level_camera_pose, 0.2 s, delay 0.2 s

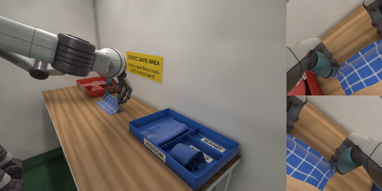R -147 411 966, -30 92 -26, 70 40 60, 0, tips 20 47 154, 31 61 154, 5 59 154. L -261 413 1126, -34 92 -21, -78 -40 -49, 0, tips 21 -46 154, 30 -62 155, 5 -58 153. Base. Camera 477, 0 36 93, 100 -1 0
R463603491470592474570540560000t500500500i500500500m500500500 L435603532466592479422460451000t500500500i500500500m500500500 B500500500

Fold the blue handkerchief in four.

R461597490473593476571536560000t505533486i497479490m501491495 L432597530470593481421464450000t504465484i498522490m502507496
